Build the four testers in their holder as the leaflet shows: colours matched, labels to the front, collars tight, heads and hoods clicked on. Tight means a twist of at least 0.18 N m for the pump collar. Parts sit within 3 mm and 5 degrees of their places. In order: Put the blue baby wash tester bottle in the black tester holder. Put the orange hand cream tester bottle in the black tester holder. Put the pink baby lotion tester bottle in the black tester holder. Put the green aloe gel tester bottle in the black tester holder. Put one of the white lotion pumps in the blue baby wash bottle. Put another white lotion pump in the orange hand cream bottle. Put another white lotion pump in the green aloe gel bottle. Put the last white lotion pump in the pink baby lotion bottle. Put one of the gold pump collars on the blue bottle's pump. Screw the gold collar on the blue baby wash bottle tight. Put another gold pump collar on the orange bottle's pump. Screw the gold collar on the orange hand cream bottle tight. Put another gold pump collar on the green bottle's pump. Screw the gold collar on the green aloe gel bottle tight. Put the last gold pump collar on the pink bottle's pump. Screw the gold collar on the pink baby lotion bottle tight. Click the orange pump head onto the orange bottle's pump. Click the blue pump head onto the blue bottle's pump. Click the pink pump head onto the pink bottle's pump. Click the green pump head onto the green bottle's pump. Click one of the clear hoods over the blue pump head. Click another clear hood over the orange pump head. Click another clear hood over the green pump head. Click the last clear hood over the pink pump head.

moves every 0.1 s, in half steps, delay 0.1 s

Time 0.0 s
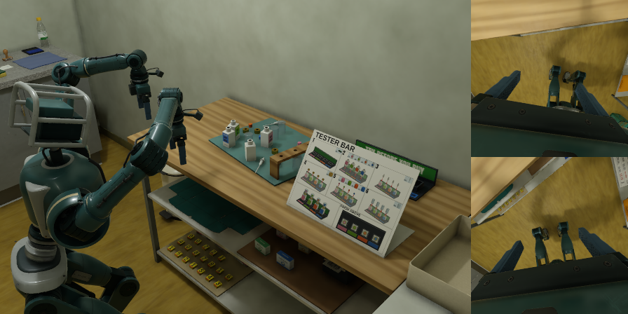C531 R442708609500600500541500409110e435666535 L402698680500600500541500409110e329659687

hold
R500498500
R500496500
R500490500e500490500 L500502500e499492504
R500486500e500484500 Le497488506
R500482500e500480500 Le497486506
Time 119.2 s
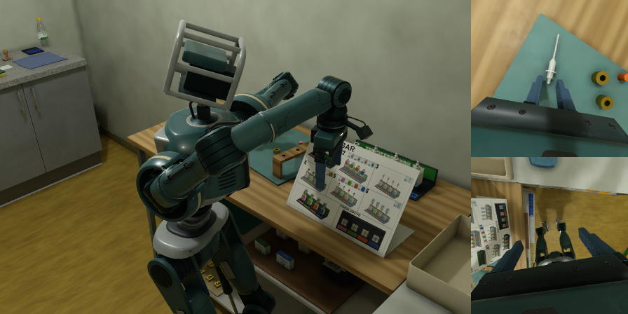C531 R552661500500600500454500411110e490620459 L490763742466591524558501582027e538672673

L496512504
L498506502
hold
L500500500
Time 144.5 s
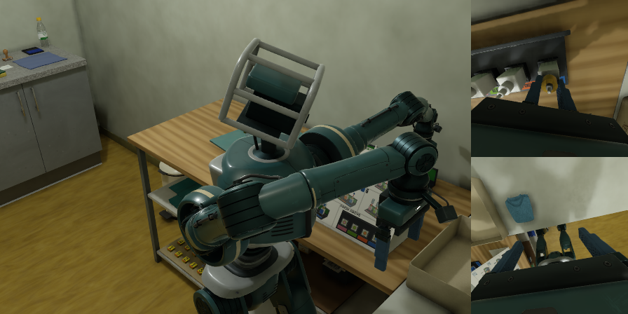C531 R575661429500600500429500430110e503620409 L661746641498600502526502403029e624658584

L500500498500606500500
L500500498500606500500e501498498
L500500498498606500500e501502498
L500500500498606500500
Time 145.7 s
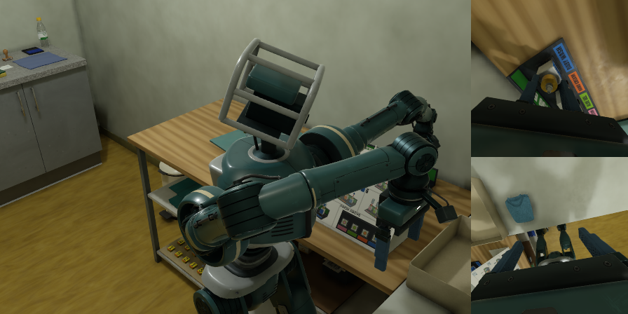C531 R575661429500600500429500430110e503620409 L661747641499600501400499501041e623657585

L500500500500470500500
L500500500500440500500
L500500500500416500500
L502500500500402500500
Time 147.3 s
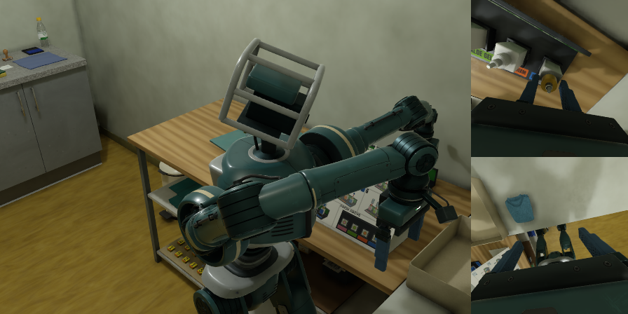C531 R575661429500600500429500430110e503620409 L661747641499600501589502455041e626660582

L498500500500396500500
L500500500500394500500
L500500500500394500500e500502502
L500500500500394500500
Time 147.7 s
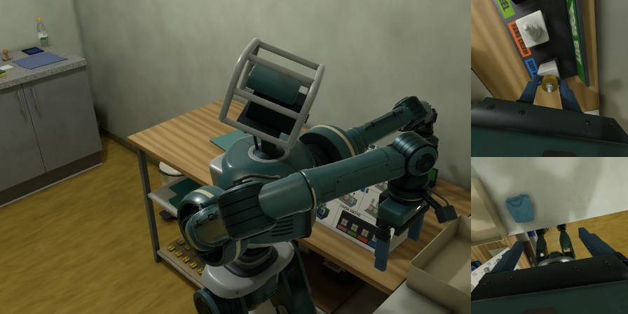C531 R575661429500600500429500430110e503620409 L661747641499600501597501523041e626661582

L500500500500396500500e497496503
L500500500500398500500
L500500502500408500500
L500500500500424500500
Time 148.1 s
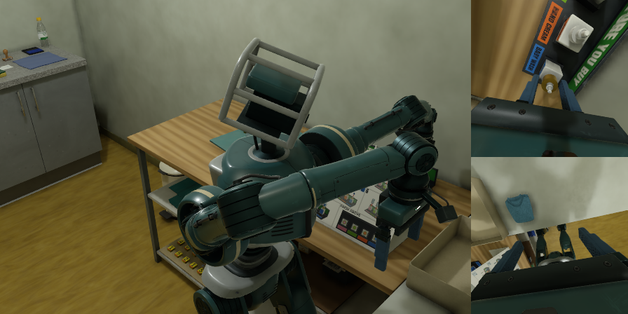C531 R575661429500600500429500430110e503620409 L661747641499600501545500589041e626660582

L500500500500456500500e499498502
hold
hold
hold
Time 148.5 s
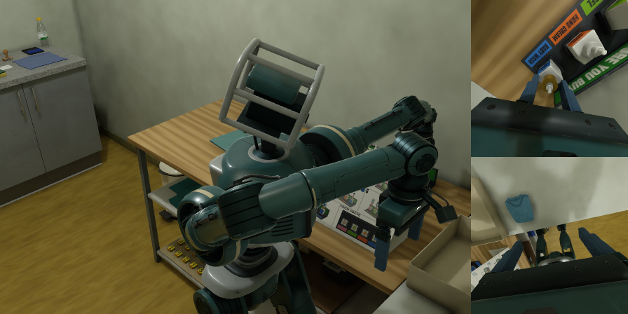C531 R575661429500600500429500430110e503620409 L661747641499600500519500598041e626660582

L500500500500500500460
hold
hold
hold
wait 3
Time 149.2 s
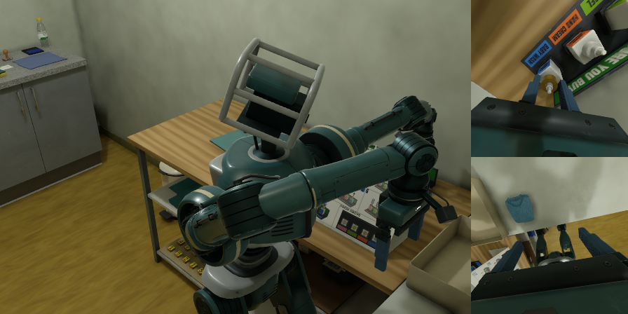C531 R575661429500600500429500430110e503620409 L661747641499600500519500598031e626660582

hold
L500500500500506500500
L500502500500532500500
L500502500500560500500
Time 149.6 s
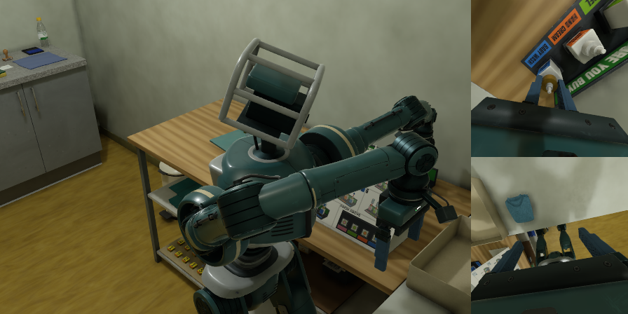C531 R575661429500600500429500430110e503620409 L661747641499600501524500597029e626660582

L500502500500584500500
L500502500500598500500
L500502500500604500500
L500502500500604500500
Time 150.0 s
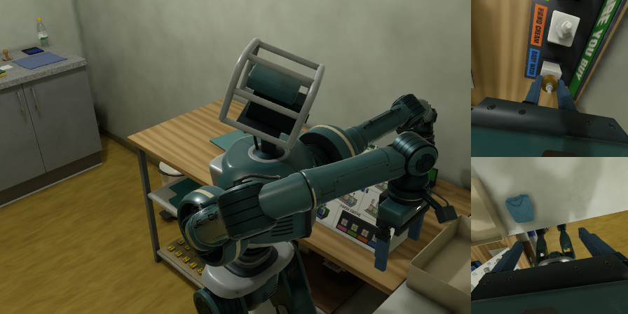C531 R575661429500600500429500430110e503620409 L661747641499600501578500563029e625660583

L500502500500604500500
L500502498498606500500
L500502498498606500500
L500502498498606500500e501502496
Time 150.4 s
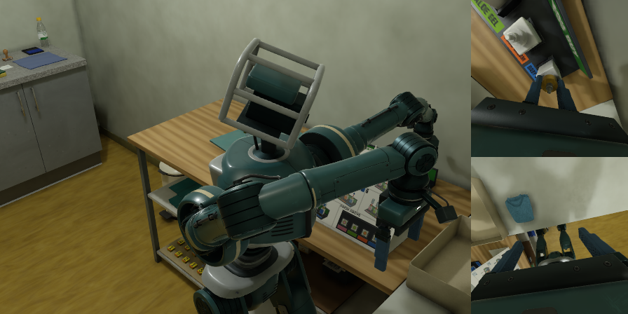C531 R575661429500600500429500430110e503620409 L661747641499600501599502488029e624658585

L500502498500604500500
L500502498500604500500e502500500
L500502500498604500500
L500502500498604500500e500504500
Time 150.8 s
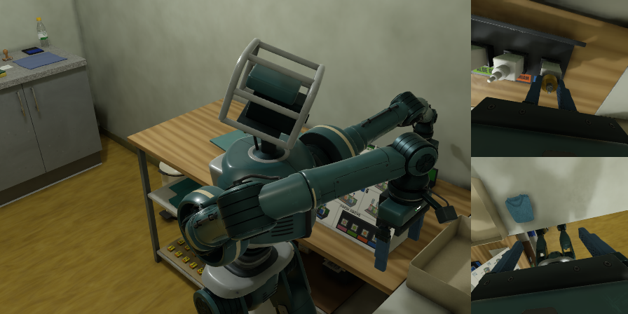C531 R575661429500600500429500430110e503620409 L661747641499600502561502421029e624658584

L500502498498606500500
L500502498500606500500
L500500498500606500500e503500497
L500500498498604500500
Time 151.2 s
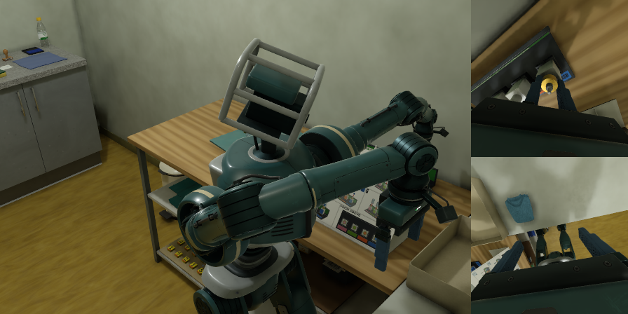C531 R575661429500600500429500430110e503620409 L661747641499600502486502401029e624658585

L500500498498606500500e500502500
L500500498498606500500
L500500500500606500500e500502502
L500500500500604500500
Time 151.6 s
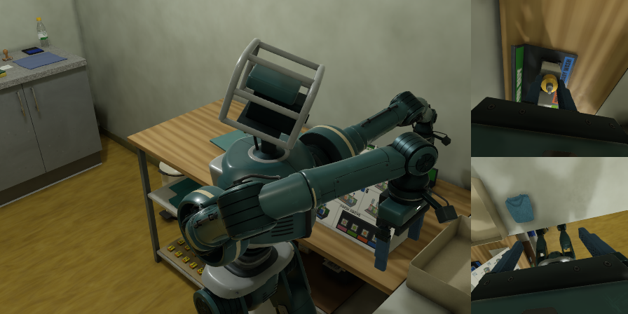C531 R575661429500600500429500430110e503620409 L661747641499600501426500432030e624658585

L500500498500594500500
L500500500500578500500e500500500
L500500500500546500500
L500500500500518500500
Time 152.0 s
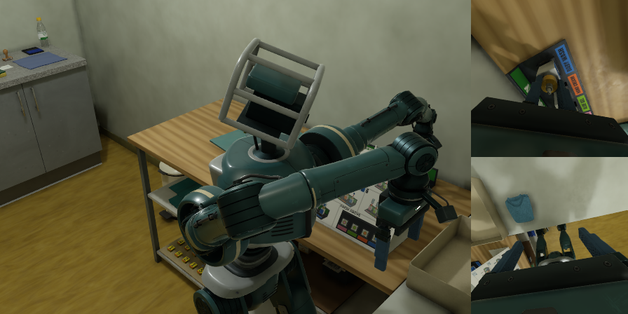C531 R575661429500600500429500430110e503620409 L661747641499600501400500498029e624658585

hold
hold
hold
L500500500500494500500
L500500500500490500511
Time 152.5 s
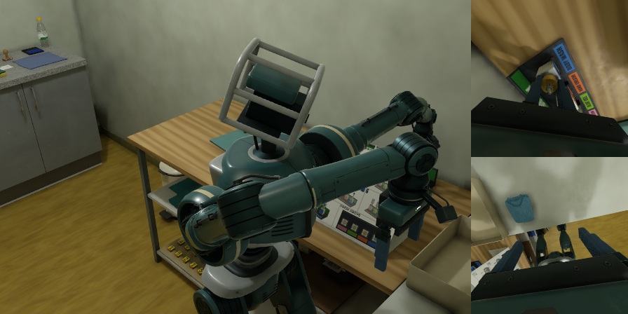C531 R575661429500600500429500430110e503620409 L661747641500600501400500501028e624658585

L500500500500492500500
hold
hold
hold
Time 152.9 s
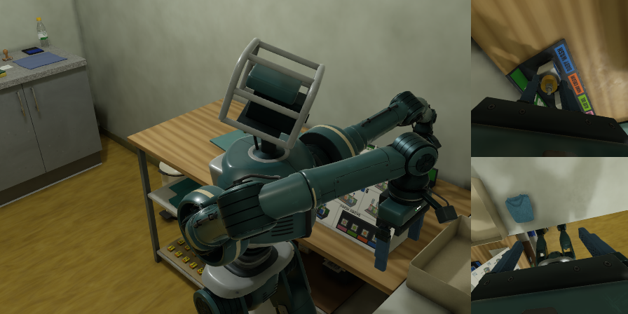C531 R575661429500600500429500430110e503620409 L661747641500600501400500496039e624658585

hold
L500480502
L500462500500496500504
L500462498494478499500
L501474498489454498500
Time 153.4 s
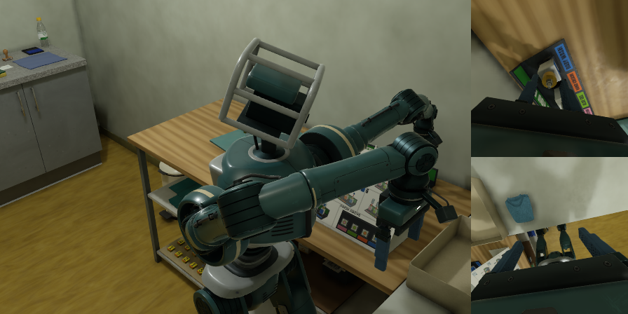C531 R575661429500600500429500430110e503620409 L661742641500600501400500493043e624656583

L501480498485434495500
L506476499482418492500
L506474499481412488500
L508474500484414485500
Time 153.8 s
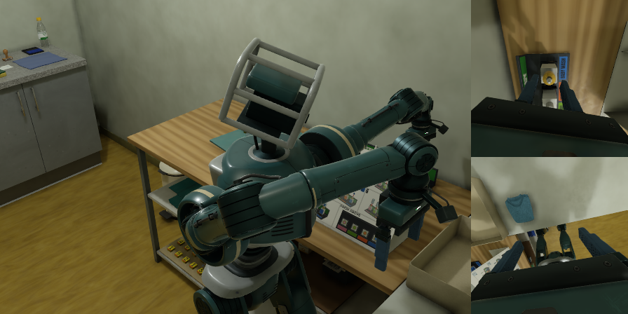C531 R575661429500600500429500430110e503620409 L662737641507599491418501443043e623655585

L511476504486418485500
L510476508490428484500
L511478512492448483500
L511478512494468485500
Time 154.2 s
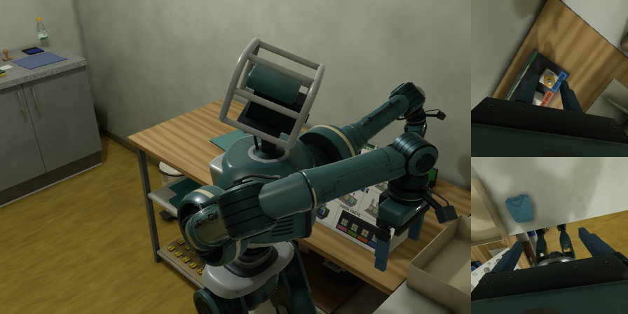C531 R575661429500600500429500430110e503620409 L664731642526596491462501407043e623650583

L506488509496486493500
L503496503500496498500
hold
hold
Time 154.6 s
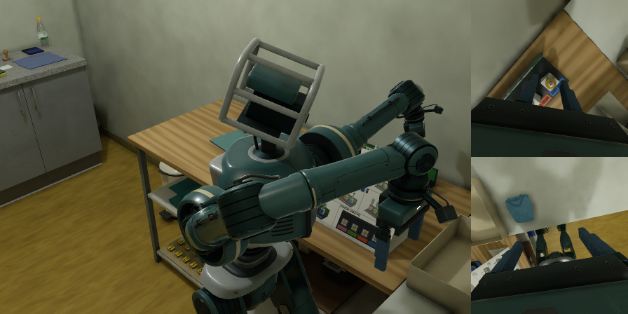C531 R575661429500600500429500430110e503620409 L665729643532595492472501404043e622648583

L498500500500500500500 B499500501
B494501509
L500500500 B484502524
B472503542
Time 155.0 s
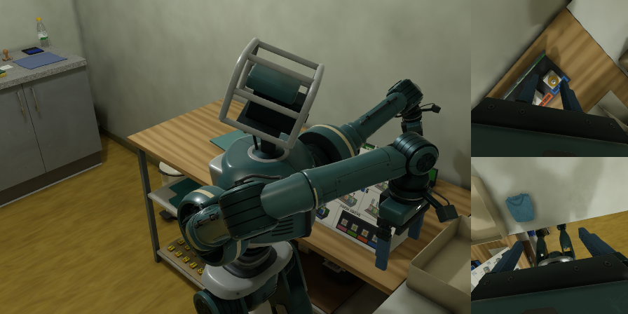C531 R576662431500600500430500429110e504620409 L662729647532595493474501403043e621648585

B463504555
B459505562
B457504565
B459504563
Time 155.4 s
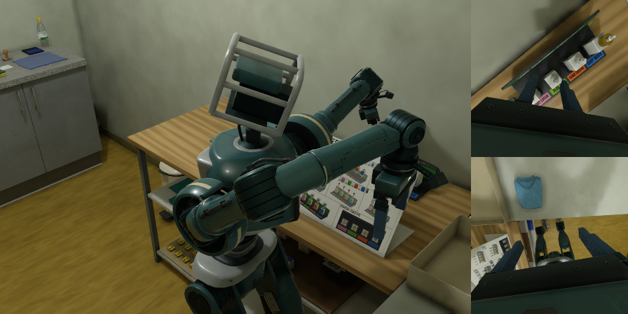C531 R578661456500600500443500418110e510620421 L626729683532595498491501400043e599648612

B464504555
B472503543
B483502527
B492501512
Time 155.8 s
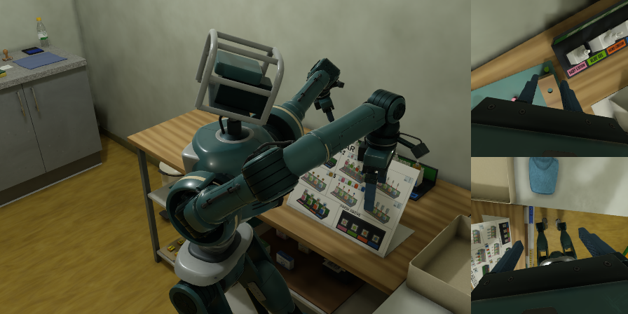C531 R575661478500600500456500410110e514620434 L588729710533594502506500400043e570648638

B493503512
B486508525
B476513542
B467517556
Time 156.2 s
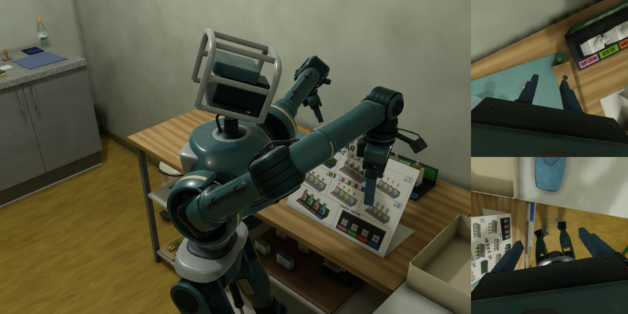C531 R576662486500600501462500408110e516620439 L575729719532595505512501401043e561648645

B461519564
B460520566
B463519562
B468516554
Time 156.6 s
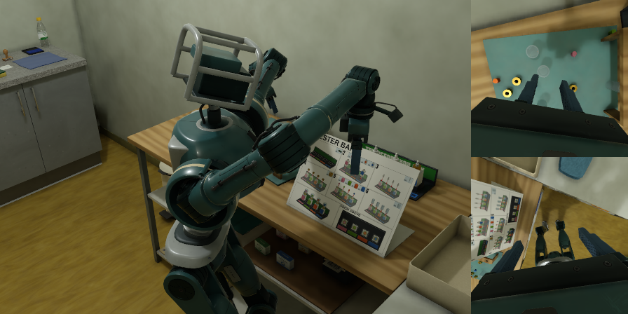C531 R571661519500600500480500402110e522620460 L525729747531595511531501405043e528648670

B475512542
B485507526
hold
hold
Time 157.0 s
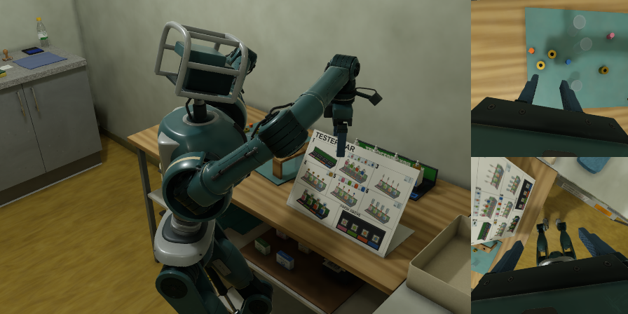C531 R564661537501600500491500400110e523620475 L494729758530594514541500409043e501648684

hold
hold
hold
hold
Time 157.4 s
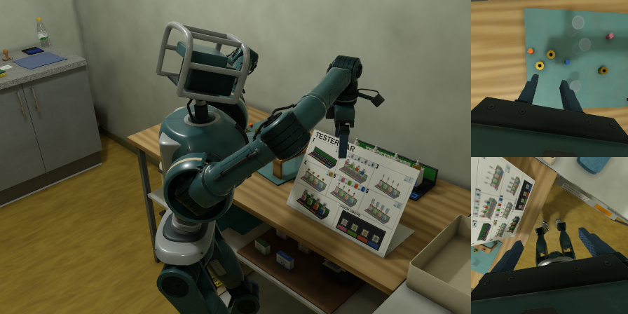C531 R566661536500600500491500400110e524620474 L496729758530594514541501409043e502648684

hold
hold
hold
L500522509503488495500
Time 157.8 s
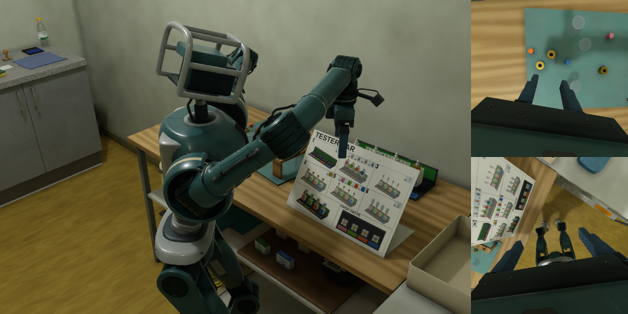C531 R566661536500600500491500400110e524620474 L496729758529595514541501409043e502648684

L503546517506474488500
L503568520513458480500
L503580521520444474500
L501584516523442476500
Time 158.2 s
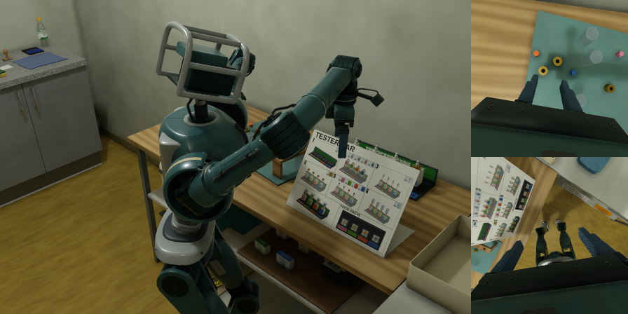C531 R565661536500600500491500400110e524620474 L496740761535589529561501421043e499651686

L499578511523450481500
L497564505517468489500
L498548504511486492500
L499526502506496496500
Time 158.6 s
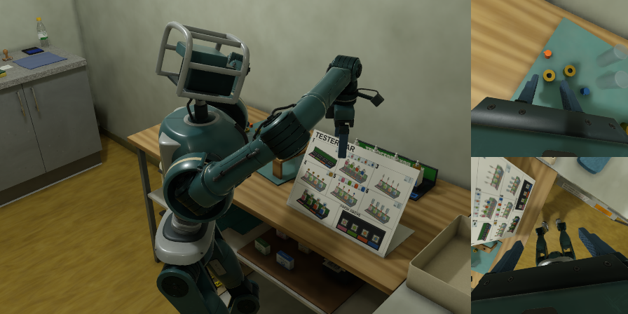C531 R565661536500600500491500400110e524620474 L496756764534579551582501443043e494655688

L500508500
hold
hold
hold
L508516511
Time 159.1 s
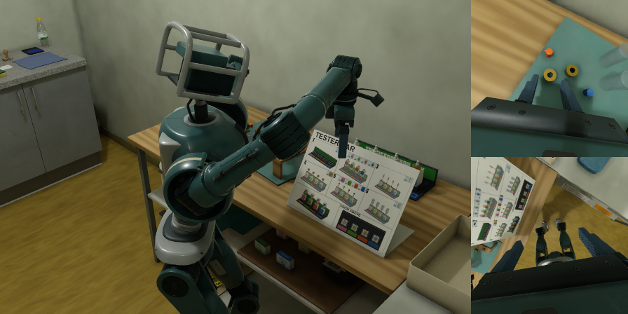C531 R566661536500600500491500400110e524620474 L496758764535577553583502444043e493658688

L516532522
L516534522
L513524518501502498500
L508516511
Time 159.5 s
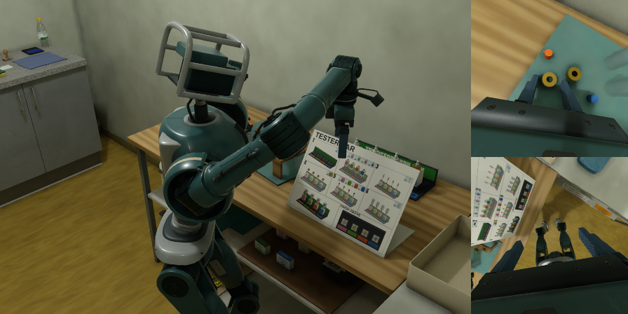C531 R566661536500600500491500400110e524620474 L499762767535577553583501444043e491664690

L505510507500500500500
L503504504
hold
hold
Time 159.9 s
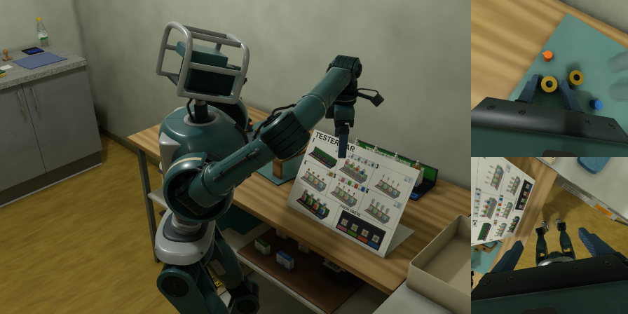C531 R566661536500600500491500400110e524620474 L500766769535577553582501443043e490667690

L500500500500500500460
L500500500500500500460
L500500500500500500460
L500500500500500500466
